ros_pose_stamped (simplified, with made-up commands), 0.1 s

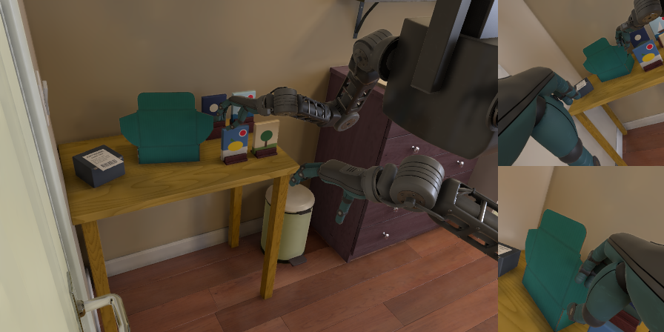R 426 -452 195, 46 -31 -83, 32 -82 48, 30, tips 15 26 123, 21 69 125, 4 71 125, -12 74 122. L 457 90 273, 13 -38 -91, -31 86 -41, 96, tips 15 12 123, 21 -106 124, 4 -106 125, -13 -107 122. Base. Camera 923 579 752, -43 -73 -53, -88 47 7
right_pose: {position: {x: 0.4258, y: -0.4523, z: 0.1949}, orientation: {x: 0.933, y: 0.216, z: 0.196, w: 0.212}}
right_gripper: {position: 0.0298}
right_thumb: {thumb_x: 0.0153, thumb_y: 0.0256, thumb_z: 0.1234}
right_index: {index_x: 0.0209, index_y: 0.0695, index_z: 0.1248}
right_middle: {middle_x: 0.0041, middle_y: 0.0714, middle_z: 0.1248}
right_ring: {ring_x: -0.0124, ring_y: 0.0740, ring_z: 0.1218}
left_pose: {position: {x: 0.4574, y: 0.0902, z: 0.2729}, orientation: {x: -0.170, y: 0.963, z: -0.205, w: 0.032}}
left_gripper: {position: 0.0960}
left_thumb: {thumb_x: 0.0151, thumb_y: 0.0120, thumb_z: 0.1231}
left_index: {index_x: 0.0211, index_y: -0.1057, index_z: 0.1242}
left_middle: {middle_x: 0.0040, middle_y: -0.1062, middle_z: 0.1253}
left_ring: {ring_x: -0.0125, ring_y: -0.1069, ring_z: 0.1216}
base: {forward: 0.0000, left: 0.0000, turn_left: 0.000}

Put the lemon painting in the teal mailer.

right_pose: {position: {x: 0.4042, y: -0.4684, z: 0.1925}, orientation: {x: 0.953, y: 0.140, z: 0.167, w: 0.208}}
right_gripper: {position: 0.0373}
right_thumb: {thumb_x: 0.0146, thumb_y: 0.0208, thumb_z: 0.1247}
right_index: {index_x: 0.0209, index_y: 0.0733, index_z: 0.1255}
right_middle: {middle_x: 0.0041, middle_y: 0.0729, middle_z: 0.1254}
right_ring: {ring_x: -0.0125, ring_y: 0.0744, ring_z: 0.1218}
left_pose: {position: {x: 0.4573, y: 0.0896, z: 0.2725}, orientation: {x: -0.170, y: 0.963, z: -0.205, w: 0.032}}
left_thumb: {thumb_x: 0.0150, thumb_y: 0.0119, thumb_z: 0.1231}
left_index: {index_x: 0.0211, index_y: -0.1056, index_z: 0.1242}
left_middle: {middle_x: 0.0039, middle_y: -0.1062, middle_z: 0.1253}
left_ring: {ring_x: -0.0126, ring_y: -0.1069, ring_z: 0.1215}
base: {forward: 0.0001, left: 0.0001, turn_left: 0.000}
